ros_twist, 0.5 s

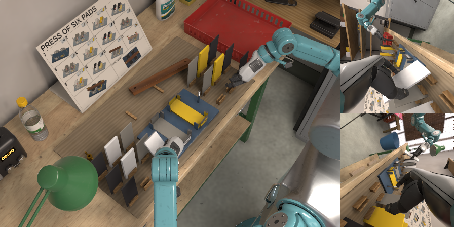R 472 -224 1035, 58 0 -81, 1 100 0, 39, tips 15 9 125, 15 84 125, 6 43 74. L 488 170 1044, 58 0 -82, 0 100 0, 34, tips 16 -13 125, 15 -78 125, 6 -45 63. Base. Camera 114 597 2107, 35 -43 -83, -79 -62 0

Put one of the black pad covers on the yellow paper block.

right_twist: {linear: {x: -0.020, y: -0.106, z: -0.036}, angular: {x: 0.01, y: -0.72, z: 0.00}}
right_gripper: {position: 0.039}
right_thumb: {thumb_x: 0.000, thumb_y: 0.000, thumb_z: 0.000}
right_index: {index_x: 0.000, index_y: 0.000, index_z: 0.000}
right_middle: {middle_x: 0.000, middle_y: 0.000, middle_z: 0.000}
left_twist: {linear: {x: 0.040, y: -0.127, z: -0.017}, angular: {x: -0.01, y: 0.72, z: 0.01}}
left_gripper: {position: 0.018}
left_thumb: {thumb_x: 0.000, thumb_y: 0.000, thumb_z: 0.000}
left_index: {index_x: 0.000, index_y: 0.000, index_z: 0.000}
left_middle: {middle_x: 0.000, middle_y: 0.000, middle_z: 0.000}
cmd_vel: {linear: {x: 0.000, y: 0.000}, angular: {z: 0.000}}
